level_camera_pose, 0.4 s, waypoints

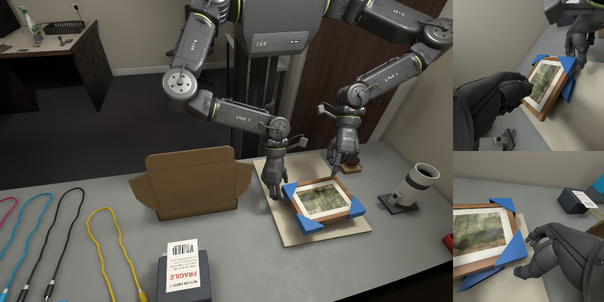R 181 580 445, 40 92 1, -46 21 -86, 53, tips 13 6 105, 20 72 105, 5 72 105, -8 34 56, -18 33 50. L 336 505 490, 0 100 -1, 16 1 99, 0, tips 29 -68 79, 24 -94 101, 5 -33 56, -8 -31 53, -19 -30 51. Base. Camera 650, 0 68 73, 100 0 0
R545645361540592501454521414053t500500500i500500500m500500500r500500500l500500500 L584626372500600499516501599000t500500500i500500500m500500500r500500500l500500500 B500500500

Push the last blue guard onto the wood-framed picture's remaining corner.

R545643361540592501454521414058t500498500i500503500m500503500l500500501 L584628374500600498515502599000t499502500i500503501m500499498r500500496l501499495
